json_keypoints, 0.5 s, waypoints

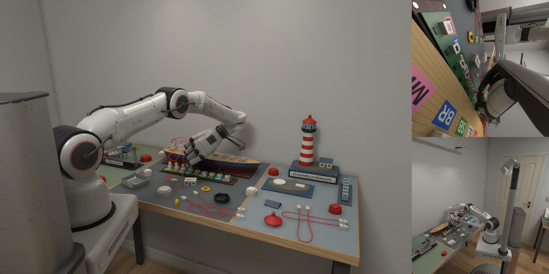R 610 -192 44, 24 69 -68, -94 35 3, 0, tips 22 54 155, 26 76 157, 9 64 89, -14 61 80, -31 60 72. Base. Camera -574 -410 534, 95 11 -29, 11 -99 -2
{"arm": {"points": [581.3, -274.8, 125.8, 619.2, -195.1, 43.8, 600.5, -188.2, 44.3], "thumb": [21.6, 53.8, 154.9], "index": [26.4, 76.3, 157.3], "middle": [9.4, 63.8, 89.4], "ring": [-14.0, 60.8, 79.7], "little": [-31.4, 59.7, 72.3]}, "base": [0.0, 0.0, 0.000]}

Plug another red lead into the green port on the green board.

{"arm": {"points": [579.7, -275.2, 114.0, 616.8, -195.3, 32.0, 598.0, -188.4, 32.6], "thumb": [27.3, 72.9, 144.1], "index": [30.2, 57.3, 145.2], "middle": [9.3, 63.0, 90.0], "ring": [-14.8, 60.4, 80.0], "little": [-30.9, 59.7, 72.2]}, "base": [0.0, -0.1, 0.000]}
